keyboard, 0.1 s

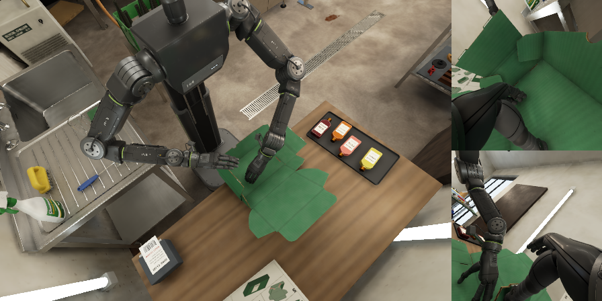R -68 763 305, 71 69 -8, 69 -72 -8, 81, tips 15 -10 104, 18 88 105, 4 90 105, -11 90 102, -23 88 85. L 38 932 327, 2 100 -4, 72 2 69, 81, tips 13 7 103, 18 -89 104, 3 -90 105, -11 -90 102, -24 -88 86. Base. Camera 945, -9 90 43, 99 10 0

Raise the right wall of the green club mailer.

R> d2 w1
